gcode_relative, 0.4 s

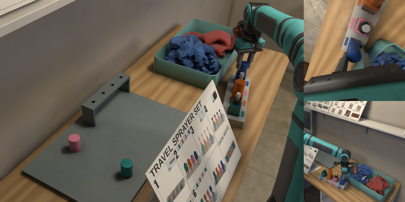R 499 -520 123, 0 0 -100, 54 84 0, 36. Base. Camera 78 595 824, 48 -61 -63, -75 -65 5

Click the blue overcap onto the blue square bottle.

G91 G1 X-0.6 Y1.4 Z12.8 A0.0 B0.0 C0.0 S24.9
